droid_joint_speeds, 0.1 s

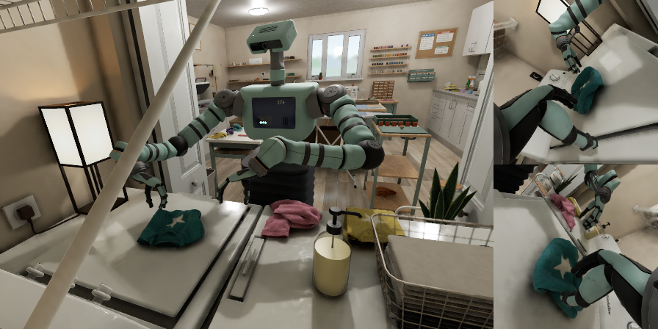R joints 42 38 -9 69 117 -105 -48, 548 -264 86, 21 14 -97, 1 99 15, 37, tips 13 15 104, 18 65 106, 3 65 105. L joints 55 37 -54 105 67 -60 26, 479 -13 107, 20 -15 -97, -46 86 -23, 66, tips 13 0 105, 17 -79 105, 3 -79 105. Torso joints 342. Base. Camera 1065 296 470, -86 -38 -35, -38 92 -6

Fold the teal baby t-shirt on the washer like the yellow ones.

[-0.09, 0.11, -0.08, 0.47, -0.33, 0.30, 0.67, 0.54, 0.000, 0.000, 0.000, 0.000, 0.000, 0.000, 0.000, 0.000, 0.000, 0.00, 0.00, 0.00, 0.00, 0.00, 0.00, 0.00, 0.18, 0.000, 0.000, 0.000, 0.000, 0.000, 0.000, 0.000, 0.000, 0.000, 0.000, 0.000, 0.000, 0.00]
